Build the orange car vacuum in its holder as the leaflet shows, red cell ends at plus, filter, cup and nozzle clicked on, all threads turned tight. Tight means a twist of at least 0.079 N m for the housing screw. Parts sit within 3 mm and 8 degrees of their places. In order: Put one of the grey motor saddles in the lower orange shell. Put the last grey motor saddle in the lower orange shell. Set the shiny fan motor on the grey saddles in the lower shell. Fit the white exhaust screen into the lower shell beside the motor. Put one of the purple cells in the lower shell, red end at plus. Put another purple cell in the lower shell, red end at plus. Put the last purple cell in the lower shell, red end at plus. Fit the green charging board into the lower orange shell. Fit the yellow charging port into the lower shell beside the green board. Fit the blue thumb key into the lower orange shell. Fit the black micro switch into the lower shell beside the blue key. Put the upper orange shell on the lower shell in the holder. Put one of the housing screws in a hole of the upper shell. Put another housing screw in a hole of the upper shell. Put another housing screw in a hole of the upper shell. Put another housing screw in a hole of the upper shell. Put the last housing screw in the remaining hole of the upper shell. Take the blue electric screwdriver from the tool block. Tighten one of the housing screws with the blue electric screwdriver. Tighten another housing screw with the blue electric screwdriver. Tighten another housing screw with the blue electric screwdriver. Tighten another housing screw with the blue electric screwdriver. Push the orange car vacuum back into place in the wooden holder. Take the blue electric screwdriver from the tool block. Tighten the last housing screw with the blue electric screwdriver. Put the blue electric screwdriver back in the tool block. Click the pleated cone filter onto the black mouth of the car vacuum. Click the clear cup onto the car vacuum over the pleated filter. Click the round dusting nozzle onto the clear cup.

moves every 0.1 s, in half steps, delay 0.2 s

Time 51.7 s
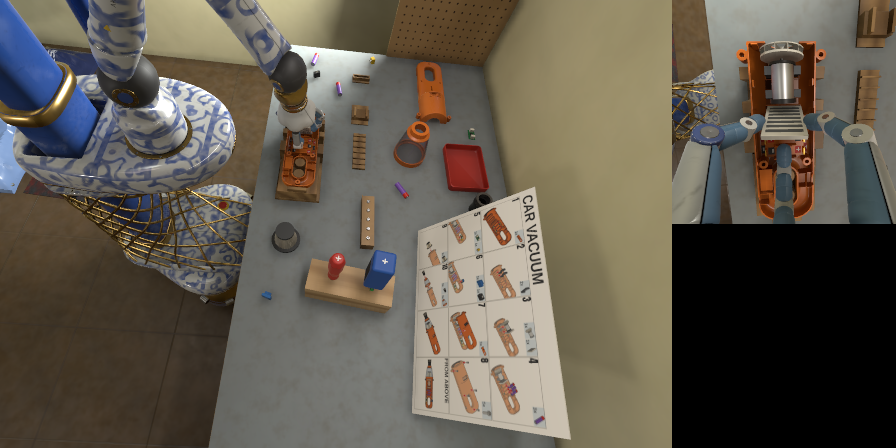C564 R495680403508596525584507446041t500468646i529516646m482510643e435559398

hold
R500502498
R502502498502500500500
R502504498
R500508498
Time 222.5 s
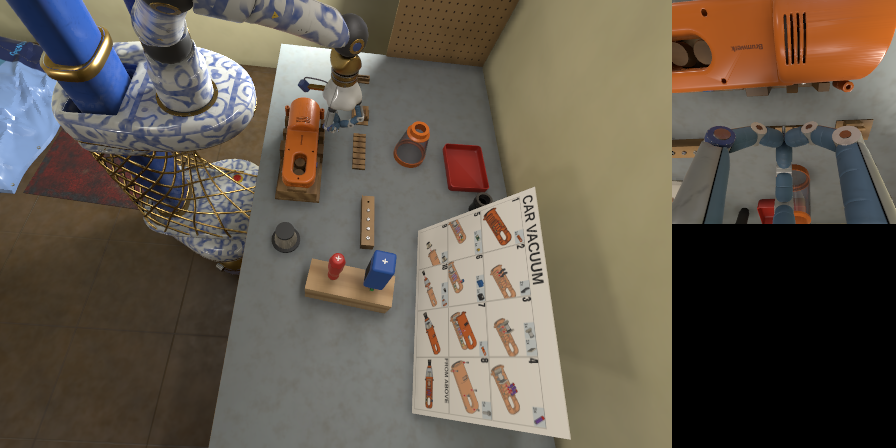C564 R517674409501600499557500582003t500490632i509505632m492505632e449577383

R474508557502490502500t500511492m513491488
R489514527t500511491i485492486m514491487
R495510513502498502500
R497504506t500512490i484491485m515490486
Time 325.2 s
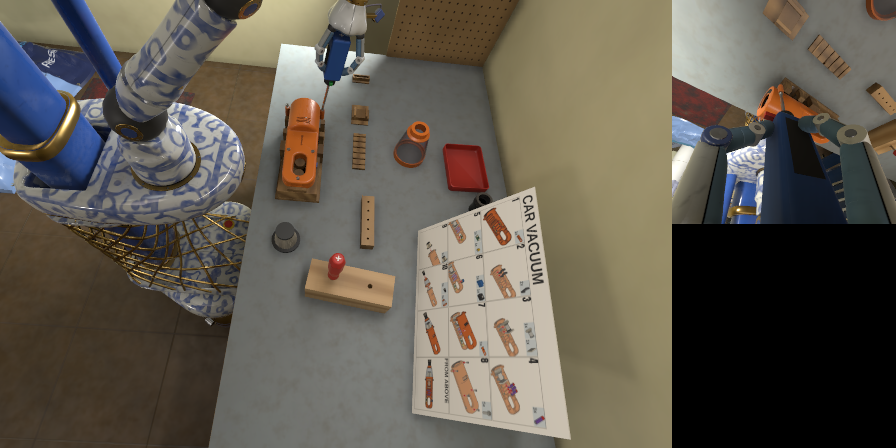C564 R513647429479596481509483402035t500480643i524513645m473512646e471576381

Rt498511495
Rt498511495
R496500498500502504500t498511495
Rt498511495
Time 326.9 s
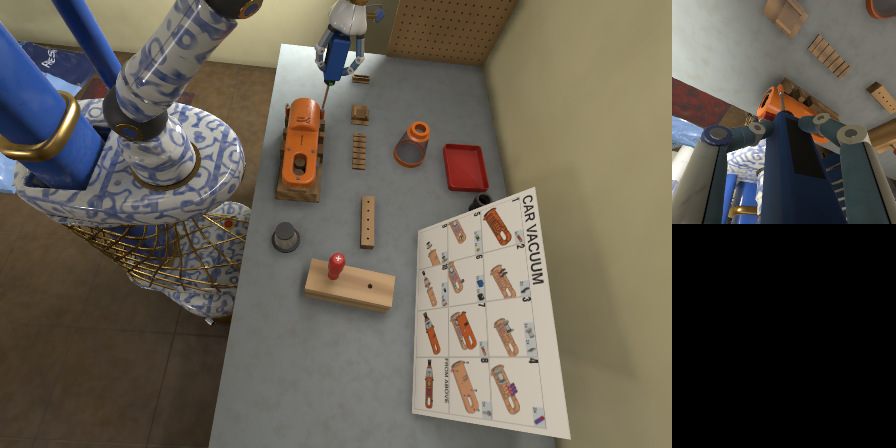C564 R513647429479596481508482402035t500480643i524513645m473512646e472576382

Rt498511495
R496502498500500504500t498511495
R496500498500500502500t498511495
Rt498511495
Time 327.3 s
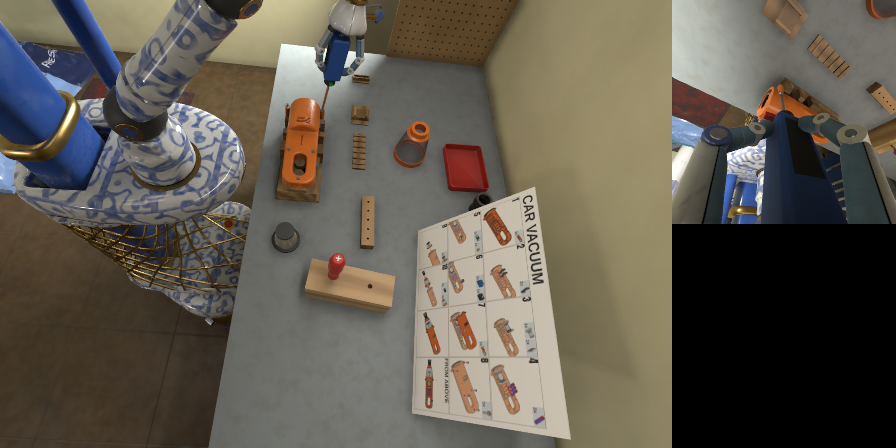C564 R513648429479596481508482402035t500480643i524513645m473513646e472576382

Rt498511496
Rt498511496i453487467m549484461
Rt498511496m549482459
Rt499510495i450490466m548478457
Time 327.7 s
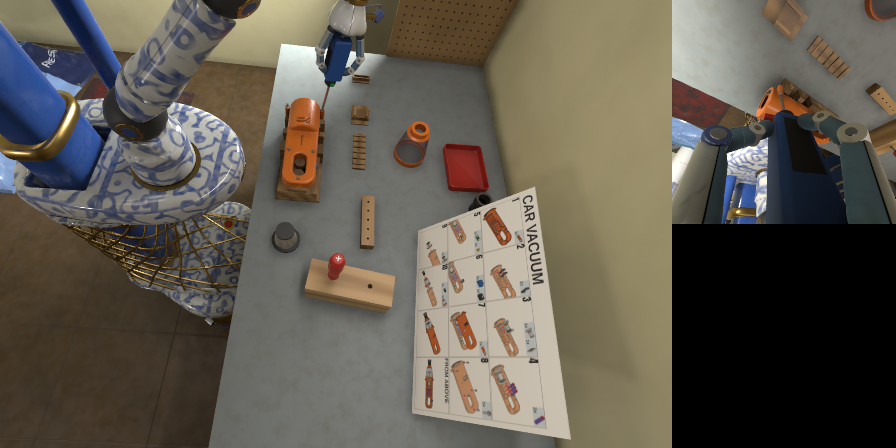C564 R514648429480596481509483402036t500480644i527510645m476517646e471575381

Rt499511495i447493466m545475455
Rt499511495i445498466m540471456
Rt499511496i443502467m537468458
Rt499509496i447509470m531465462
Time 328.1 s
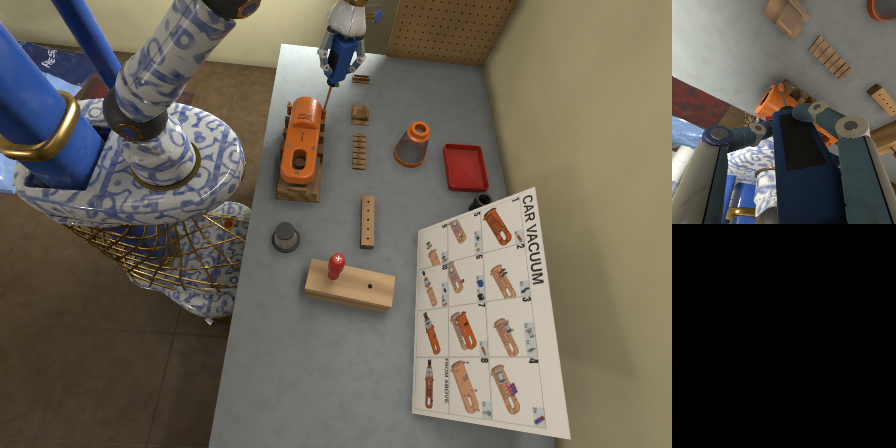C564 R513648429479596481510483402036t500482643i532496642m489525644e471575381

Rt499508496i452516476m527460465
R500498500502504498500t500509496m526459464
R500500500503504494500t500510495i452517477m526457463
R500500500503510492500
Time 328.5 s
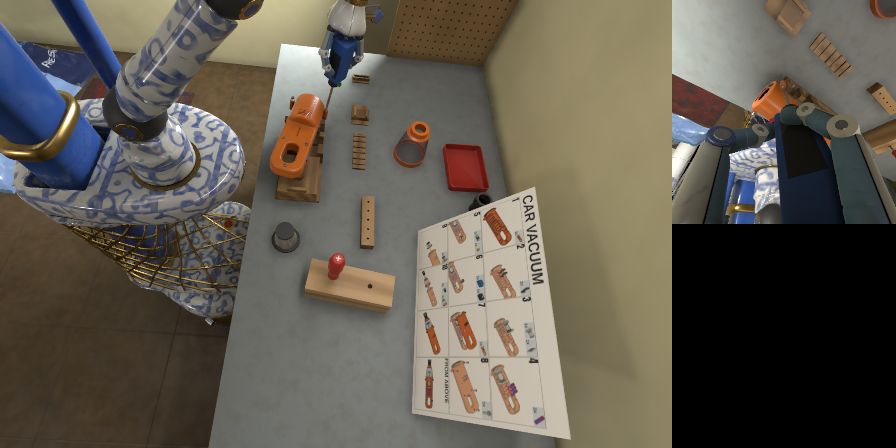C564 R513648429478596480511482402033t500484642i525490639m493529643e472576382

R500500500501522492500t500511494i453518478m524456464e493492489
R504500498501534492500t500512493m523455464
R504500498501538492500t500513493i453518479m522453464
R504500498499538492500i454519479m522452463
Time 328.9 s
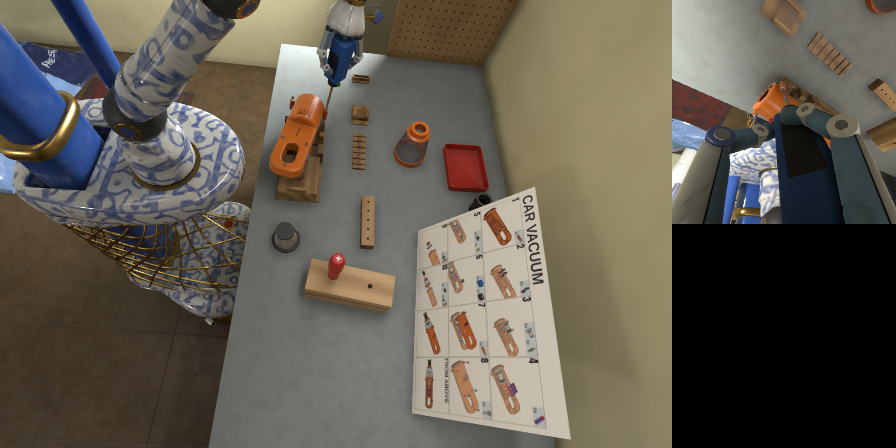C564 R513648429479596482503482402032t500484642i525490639m492529643e471575381

R506500497499536492500t501514492i454519480
R506500497499530492500t501515492m521451463
R504500498499520492500t501515491
Rt501515491m520450464
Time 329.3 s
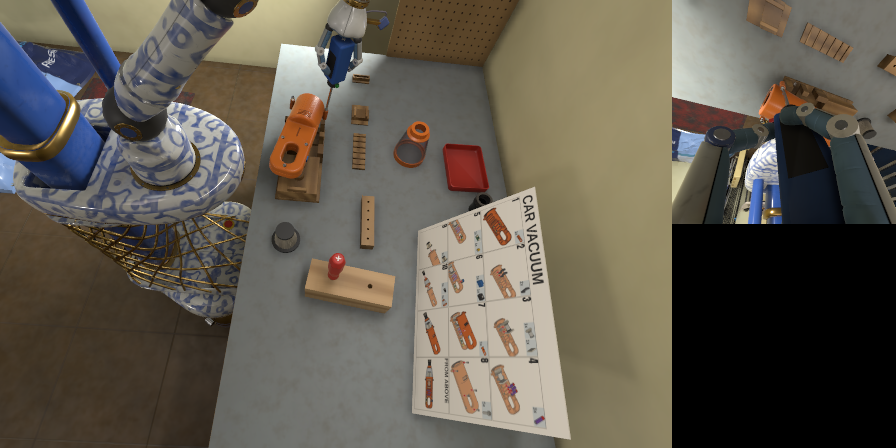C564 R513648429476596485481481404032t500484642i525489639m492529643e471575381

Rt501516491
Rt501516491
Rt502516491
Rt502516491m520449464
R504502498501504494500t502516490i454519479
R504500498503496494500t502516490
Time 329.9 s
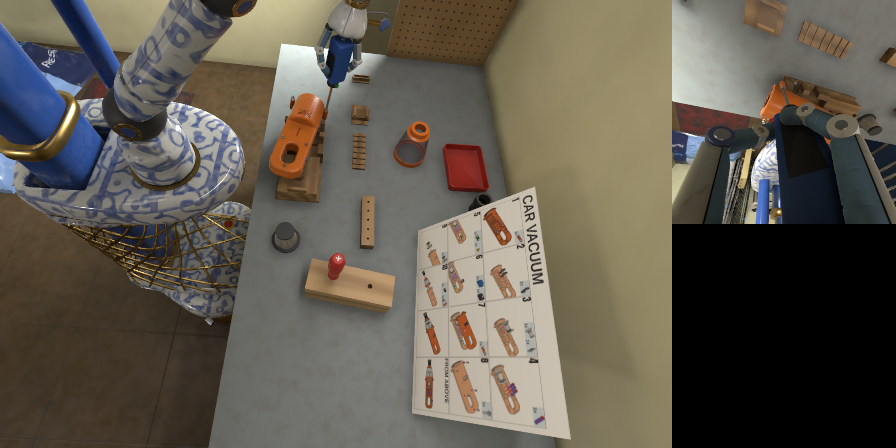C564 R513647429476596486478481404032t500485642i525490639m492529643e470574381

R504500498503488494500t502516490i453518479
R504500498505480493500t502516490m520449464
R504498498507474493500t502517490i453518478m520450465
R502498496509470493500t502518489i452518477
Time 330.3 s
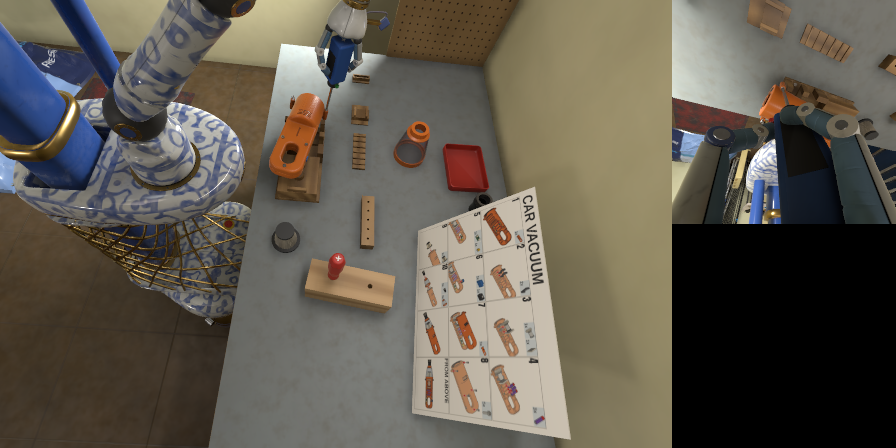C564 R513648428477596486484483403032t500484642i526490639m490527643e470574380

R502496498509470495500t502519489m523453463e492494481
R502496498508470497500t502520489
R502496498506474497500t502521488i451517475m526457463
R500496498504486498500t502522488m528459464
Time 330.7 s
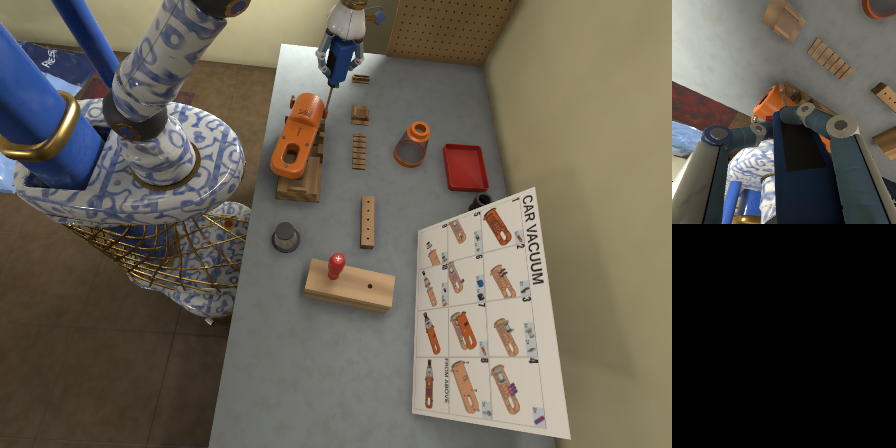C564 R513648428482598488506489401032t500481643i526490640m484520644e469573377

R500496498502498498500t502522488m532463463
Rt502522488m534465462
Rt502522488m534466463
Rt502522488m538470462
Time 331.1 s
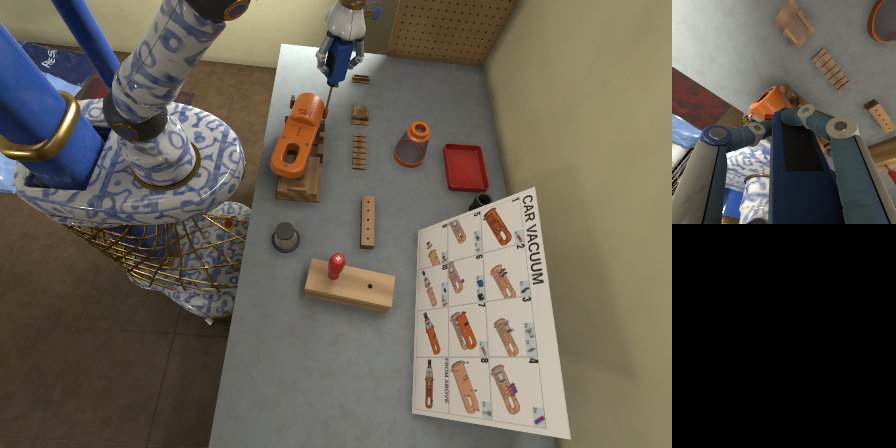C564 R514647428484598489518492402032t500479643i524493641m476510645e468573376

Rt502521488m542474461
Rt502519489m542482467
Rt502518490i455506472m542486470
R494498499500500502500t502516491i454503470m542488471
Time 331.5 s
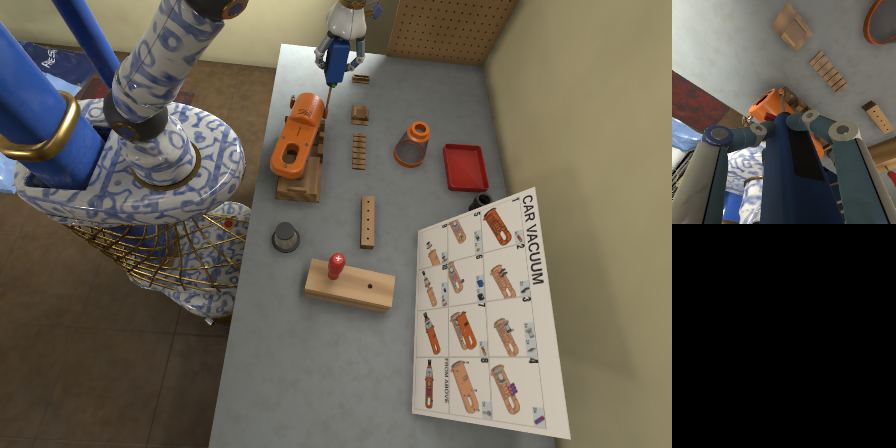C564 R515647428486599490518492402031t500482643i521500642m470496642e467572375

R494498497504496502500t502514492i455499469m543490471
R495496494508494501500t502513493m544491471
R497496494508492499500t502512493i456498470m544491470
R498494496506492499500t501512494m545491470
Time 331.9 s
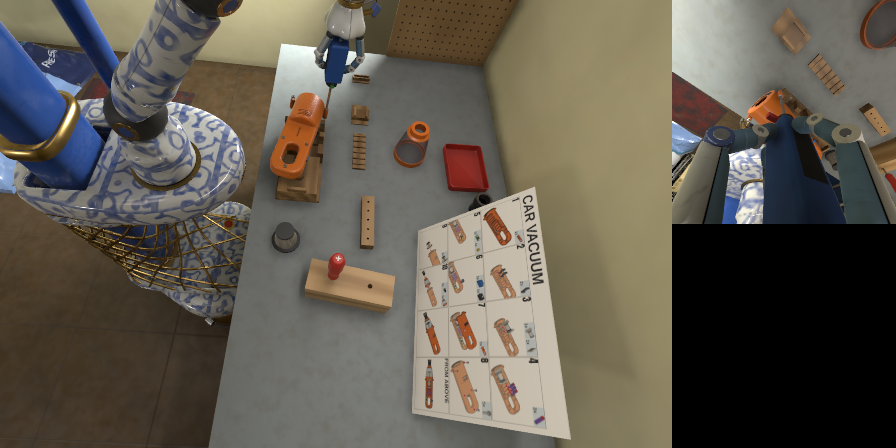C564 R514647428489599491520493402028t500484642i520507643m471495642e466571375

R498494498504490500500t501511494m546491468
R498494500502488500500t501511494m547489468
R498494500502488500500t501510494i455498469m547491468
R500494500502488502500t501509495m547492468
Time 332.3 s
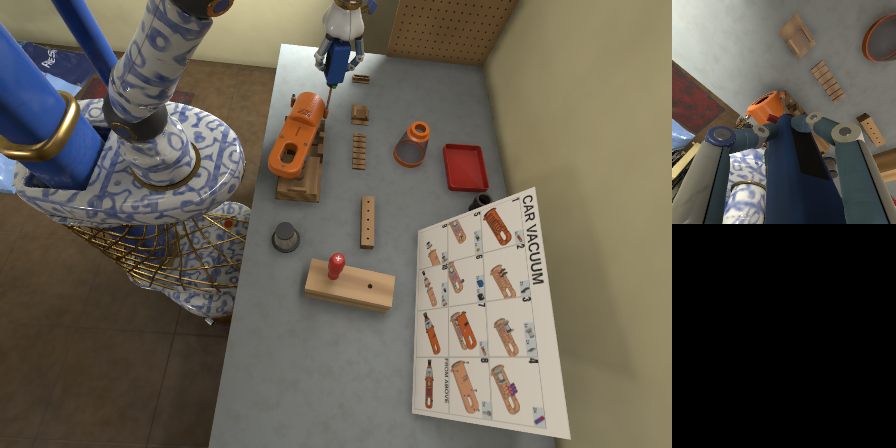C564 R514646427491599495529498404028t500485642i521505644m471499643e464569372

R498496500500486502500t501507496i456495469m548493468
R498496500500484500500t501506497m548494468
R496496500502484500500t501504498i457492469m549496468e503504492
R496496498502486502500t501503498i457490469m549497468
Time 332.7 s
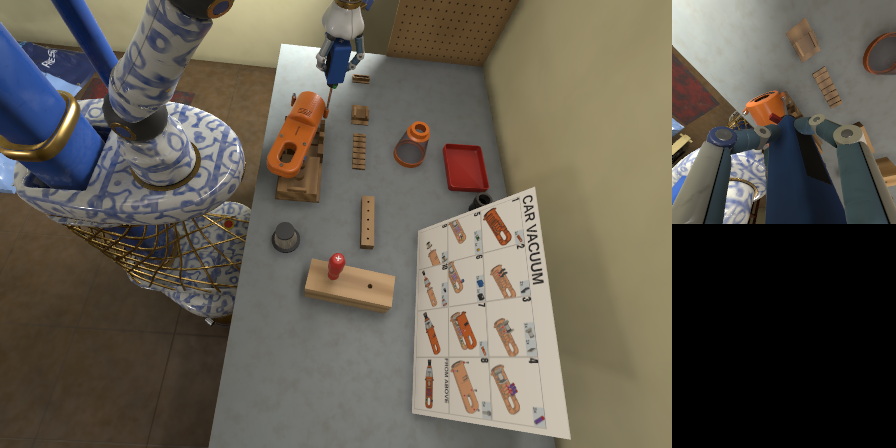C564 R514646427492600495541499409027t500487641i521510644m471499643e464569372

R498496498500486502500t501501499i457487468m549498468
Ri457486468m550500468
R498494500500498502500t500500501m550501468
R498494500500500502500t500499501i457484467m550502467
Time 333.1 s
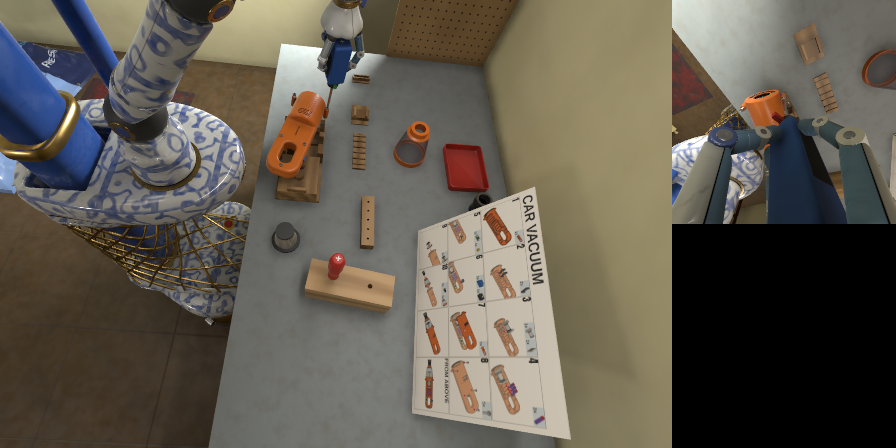C564 R514646427493600495552500414027t500489640i521515645m473498642e464570370

Rm550503467
Ri457483467
Rt500501500
Rm550504468
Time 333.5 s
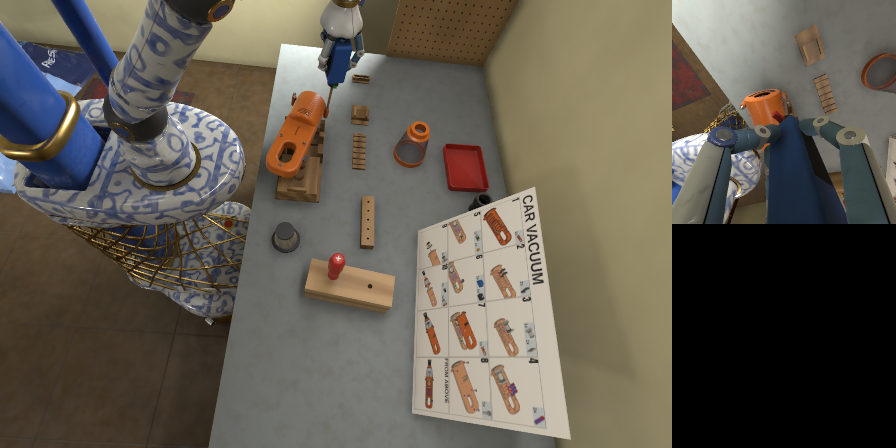C564 R514645428493600495553500415027t500487641i521515645m474497642e464570370

hold
Ri457483466
Ri457482466
Rm550505468
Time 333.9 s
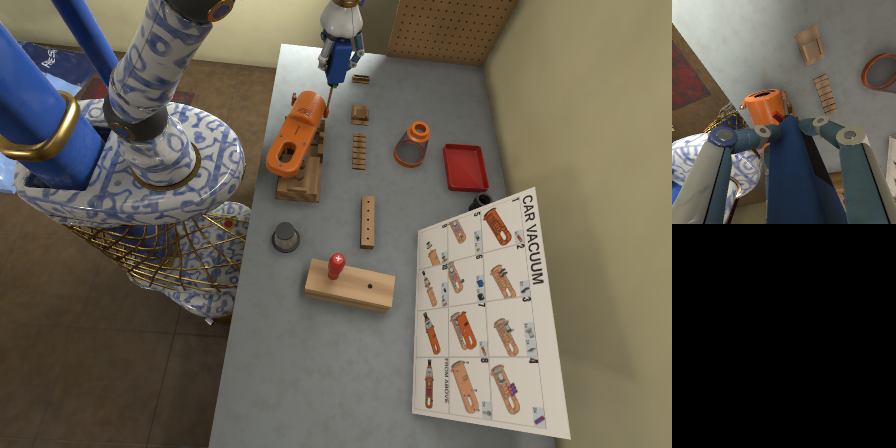C564 R514645428493600495553500415027t500487641i522515645m474497642e464570370

hold
hold
hold
Ri457482465
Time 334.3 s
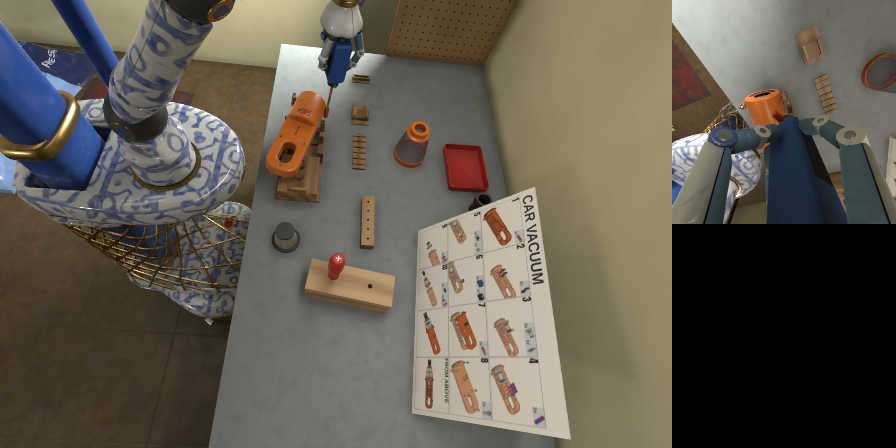C564 R514645428493600495553500415027t500487641i522515645m474497642e464570370

hold
hold
Ri458481465m550506469
hold
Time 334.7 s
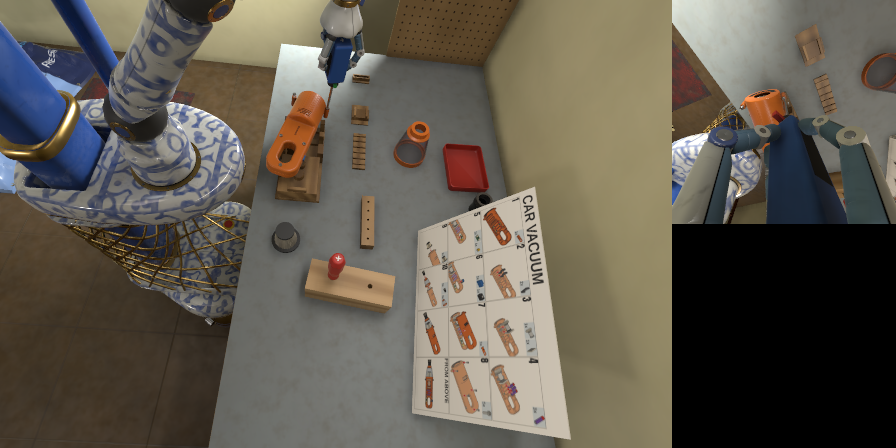C564 R514645428493600495553500415027t500487641i522514645m474497642e464570370

hold
R498498498500492500500
R498498498500484500500
R496496498500482500500i458481464
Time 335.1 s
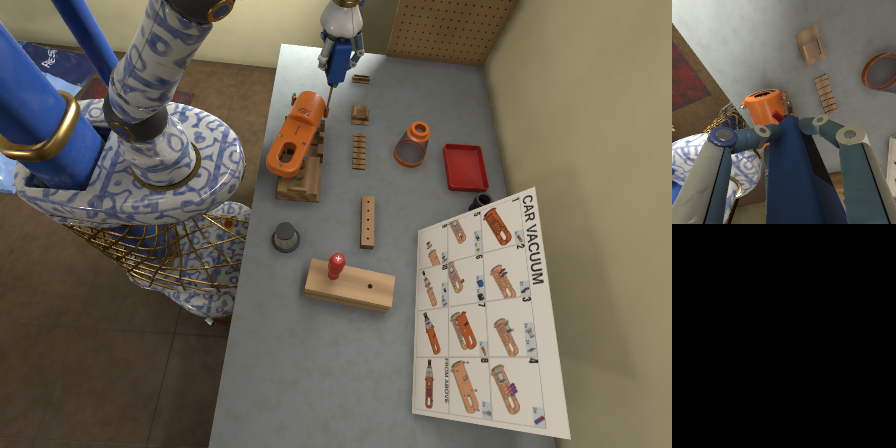C564 R514645428493600495553500415027t500487642i522514645m474497642e464570370

R496496498502482500500i457481463
R496496498502484500500i457477459
R498498498500486500500m550511470
R498498500500486500500t499502499i459474458m549512471
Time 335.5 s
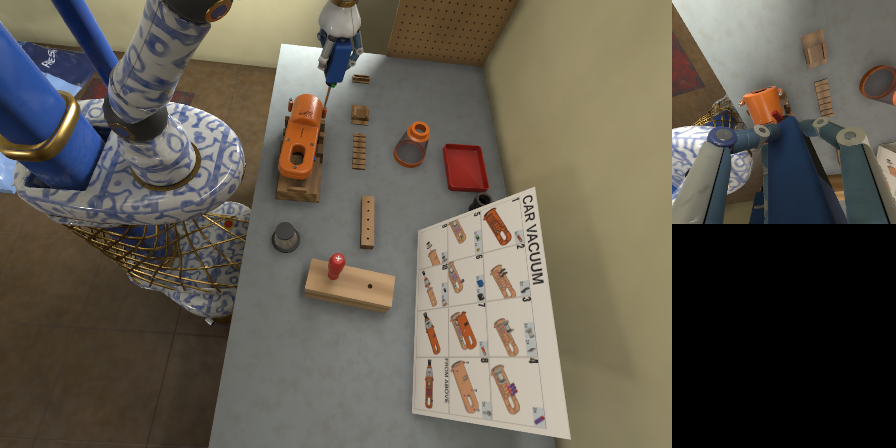C564 R513645427495600496563500423027t500487642i520516645m475493641e463569369

R498498500500486500500t499503499i459474460
Rt499503499
R498498498500496500500t499503499
Rt499503499i460474459
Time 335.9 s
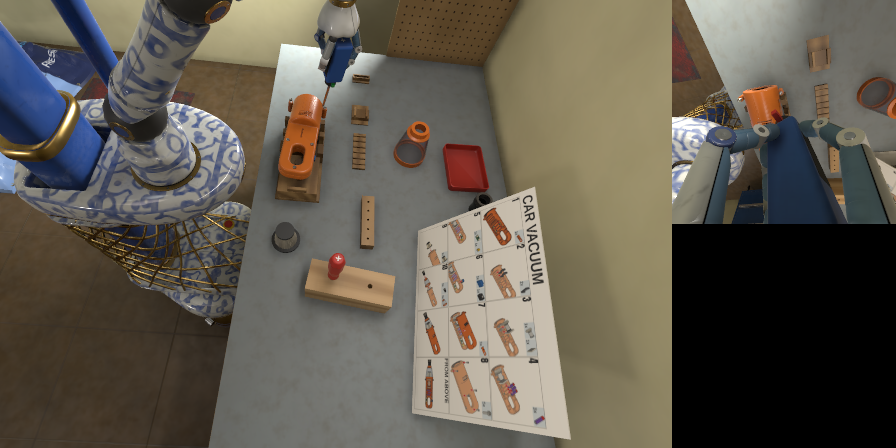C564 R513645427495600496571500430028t500486642i520516645m475492640e463569369

Rt499504499
Rt499504499
Rt499504498m550513471
R500494500t499505498i460474459
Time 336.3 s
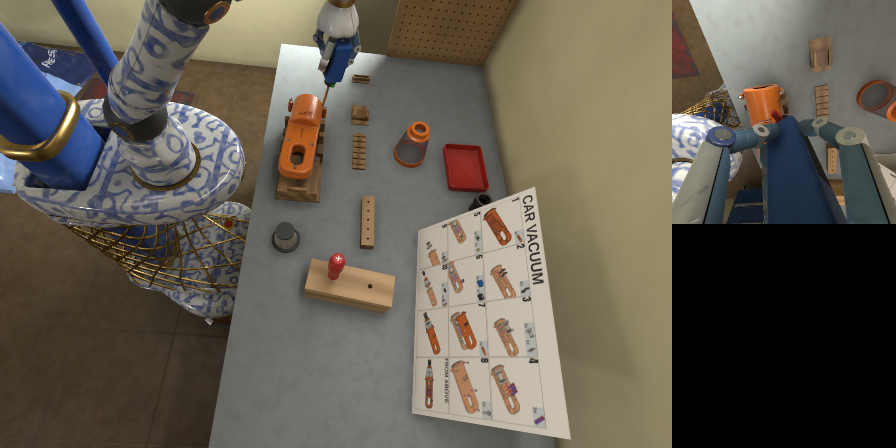C564 R512645427495600496573501431028t500486642i520515645m475492640e463569368

R502476500500498498500t499505498
R499458492500494498500t499505498e487490491
R480448468502482496500t499505498e459476472
R461448442503466494500t499506498i460475460
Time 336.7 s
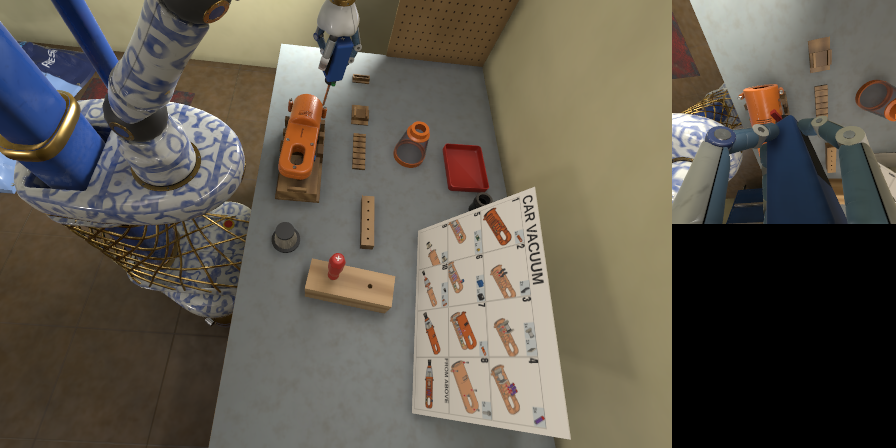C564 R513643427496600496573500432028t500485642i521513645m475492640e462569368

R450462431503454494500t499506498
R450480431501448492500t499506498e408470454
R455494437499444492500t499507497i459476459e427488442
R457500436499442492500t499507497m551512470e449506421
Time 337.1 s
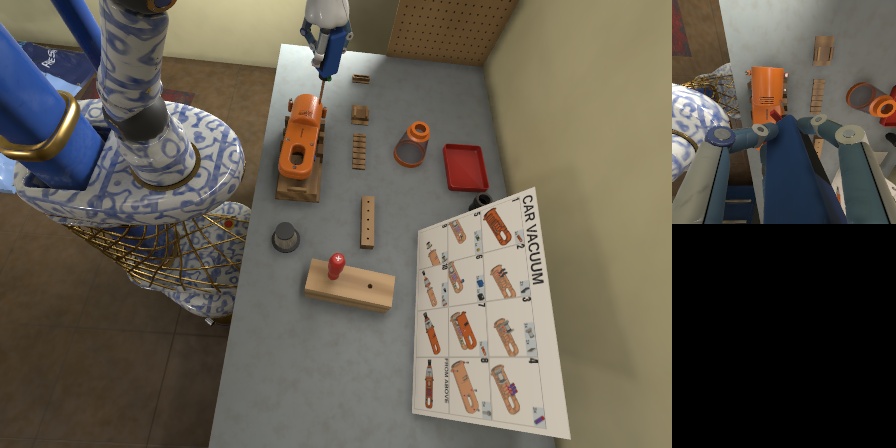C564 R506633417502600498587498450028t500484642i522511644m475492640e447562361

R457502436497442490500t499507497i459477460e465524399
R458502432497442490500t499507497i460477460e469540389
R459512424497448490500t499508497m550512471
R465520419495454492500t499508497
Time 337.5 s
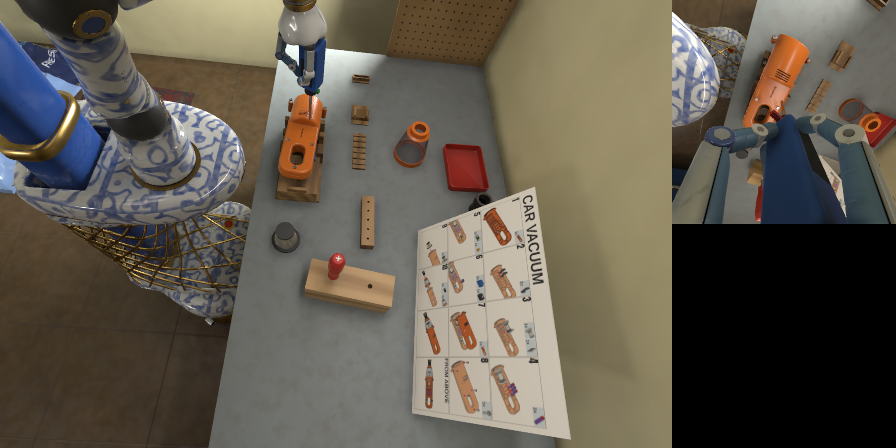C564 R497633403511599501599490491028t500484642i522510644m475492640e435562343

R474520434495468494500t499508496
R485518457498482498500t498508496m551512470
R494510479498492500500t498508496
R497504488t498508496i460478460
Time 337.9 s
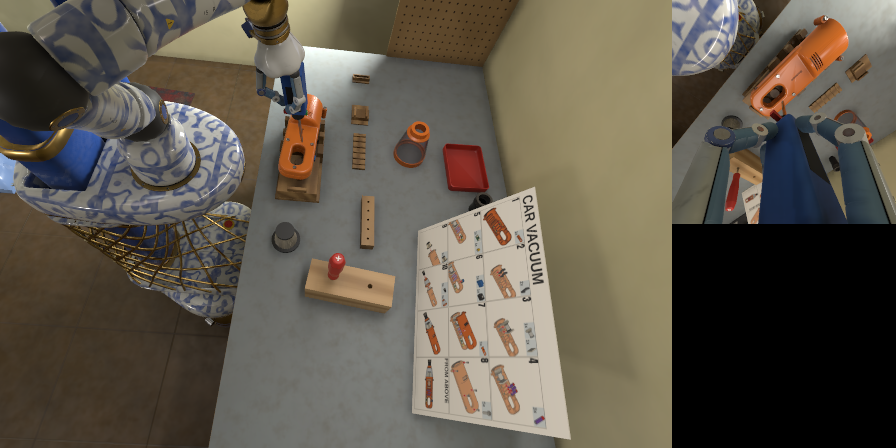C564 R490636387517598503596482524029t500484643i523509644m475492640e428574322

R498500496500498500500t498508496
Rt498508497
Rt498509496i460479461
Rt498509496
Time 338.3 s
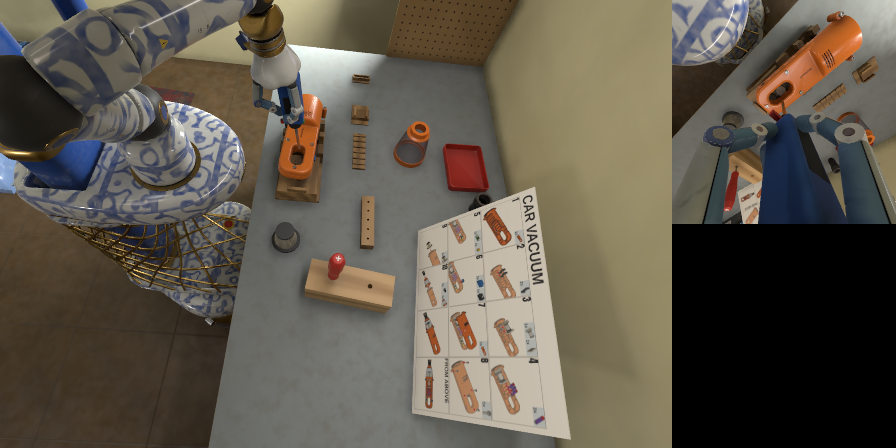C564 R489638384518598503594482528029t500483642i523508644m475492640e426576319

Rt498509496
Rt498509497
R502498500t498509496i458482462m550511470
R508500499497500510500t498509497m549510471
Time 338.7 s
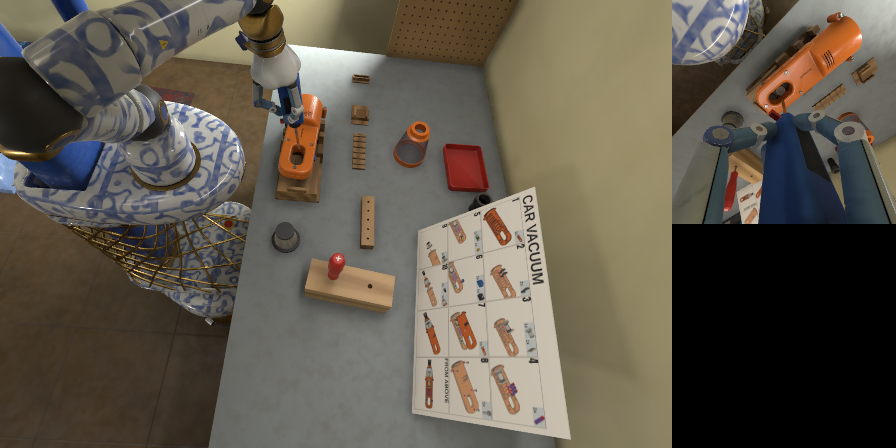C564 R489638384517598503594482528029t500483642i525506643m476493641e427576319

R514504496496500519500t499508497i454488463m547507472
R509510495497500512500t499504499i450497465m542491468
R499518494t499501500i458505472m536467462
R497526492t500519487i464509483m534453458
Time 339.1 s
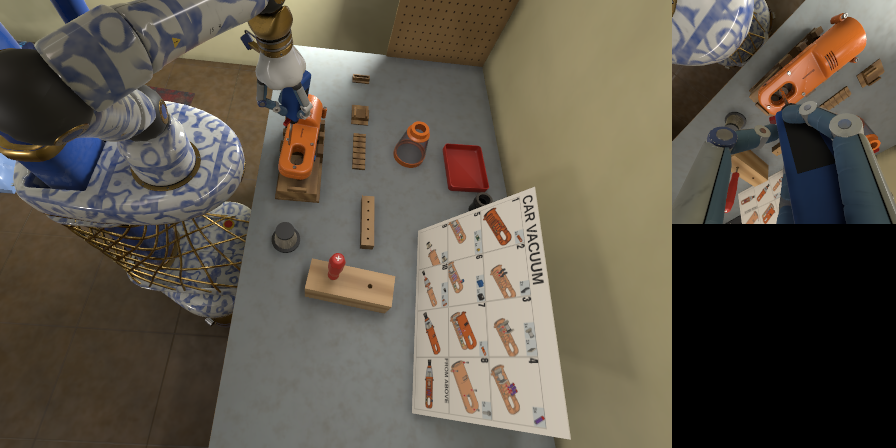C564 R491639383510599502595490528027t500489641i521488635m488526644e430575321

R499532490i464512485m533454460
R498528486t500514492i463516485m531457466
R496522482t500510494i466522488m527458470
R498518482500500500500t500507496i473526497m521459477
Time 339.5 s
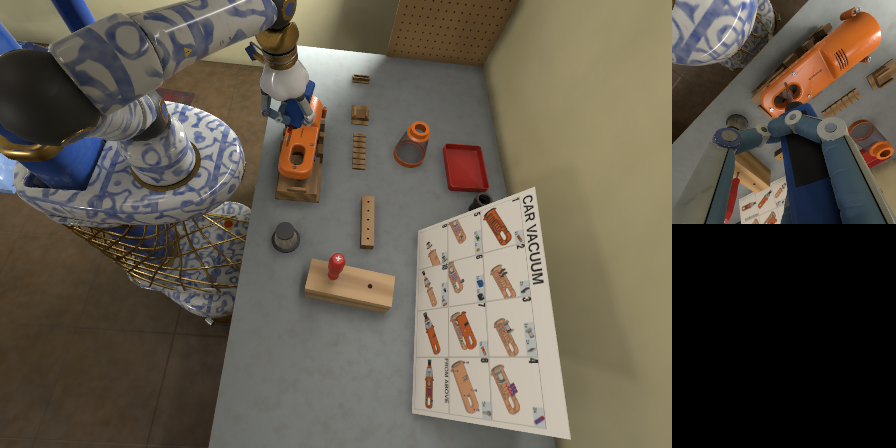C564 R491645382509600501596491528023t500492640i512484631m490528645e431576321

R500518482t500504498i482529504m514460483
R502514484t500500499i491530509m508465489
R502512486t500496500i499530512m502471494
R505510487t500492503i501529513m500475496
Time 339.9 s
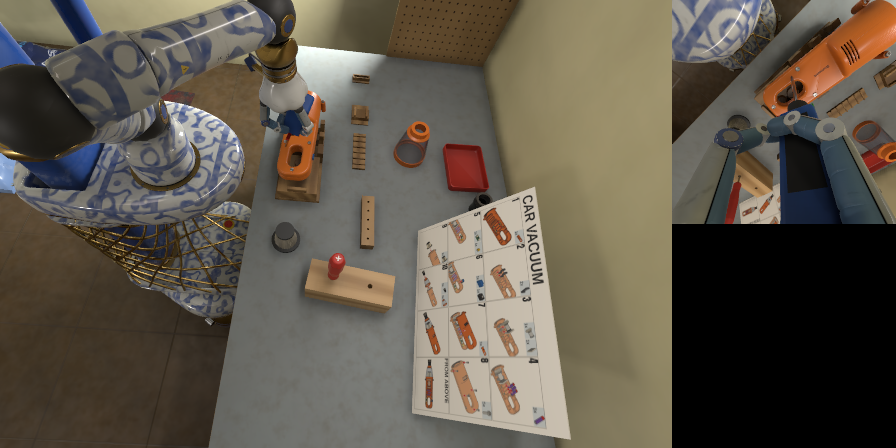C564 R490647378508600503596492528023t500491641i512483632m488527646e429578318

R507510487t500491504i502524512m501481497
R507504491t500500501i496502500m508496497
R505500489t500510497i487491493m513496495
R505500489t500499501i500500501m498502502
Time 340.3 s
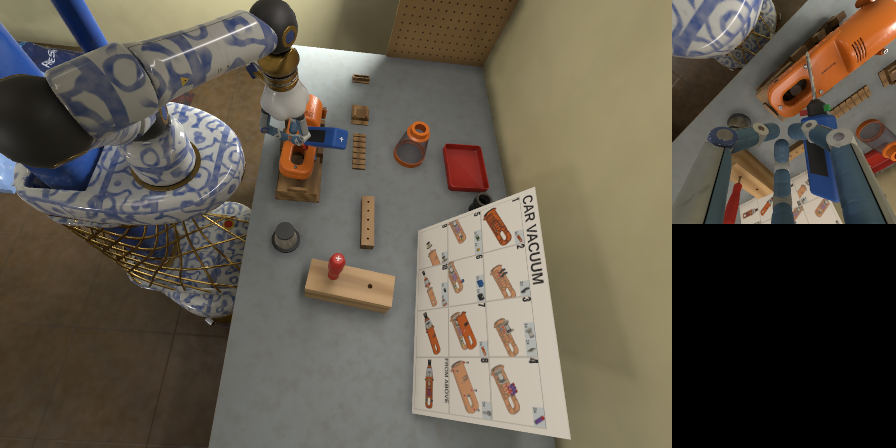C564 R491649375508600503596492528013t500484644i512509644m488504643e429579316

R503498492t500493504i508505505m490506506
R503498494t500491504
R503500494t500496502m494504503
R502500496
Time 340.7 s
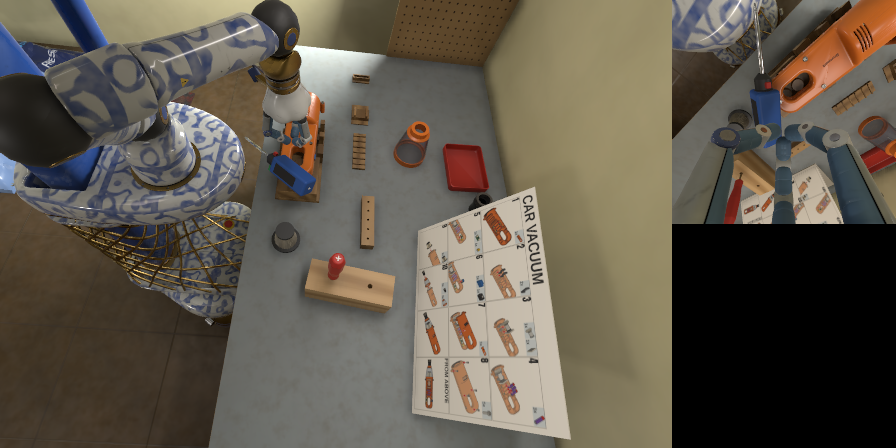C564 R492649373508600502596492528010t500485645i510506644m490505644e428579316

Rm499501500
hold
hold
hold
